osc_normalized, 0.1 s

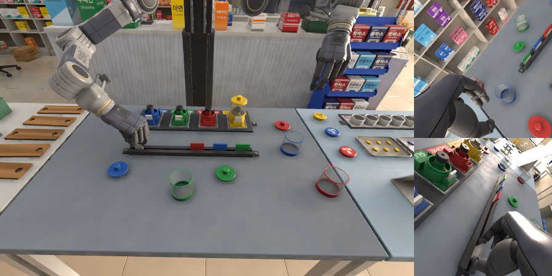R 524 -173 42, 0 0 -100, 1 100 0, 10, tips 15 28 124, 15 62 125, 6 43 70, -10 40 62, -21 40 56. L 425 373 203, 0 0 -100, -93 36 0, 29, tips 15 -25 125, 23 -69 126, 6 -69 125, -10 -40 66, -21 -39 60. Base. Camera 982 36 445, -77 1 -64, 0 100 2

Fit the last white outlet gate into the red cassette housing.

[0.000, 0.000, 0.000, 0.000, 0.000, 0.000, 1.00, 0.000, 0.000, 0.000, 0.000, 0.000, 0.000, 0.000, 0.000, -0.006, 0.000, 0.000, -0.010, -0.005, 0.003, -0.009, 0.000, 0.000, 0.000, 0.000, 0.000, 0.000, 0.39, 0.000, 0.000, 0.000, 0.000, 0.000, 0.000, 0.000, 0.000, 0.000, 0.000, 0.000, 0.000, 0.000, 0.000, 0.000, 0.000, 0.000, 0.000]
